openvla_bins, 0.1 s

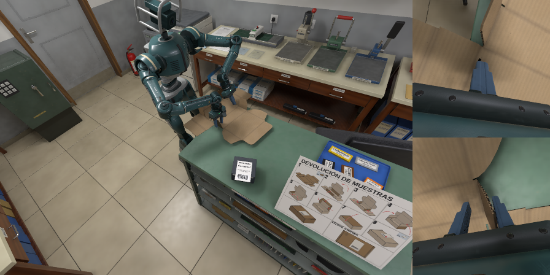R 84 -94 1253, 14 67 72, -74 56 -38, 40. L 207 -257 1387, 46 75 47, -59 65 -47, 0. Base. Camera 1786, -10 -64 -76

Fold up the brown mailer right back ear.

128 128 128 128 128 128 93 128 128 128 128 128 128 0 128 128 128
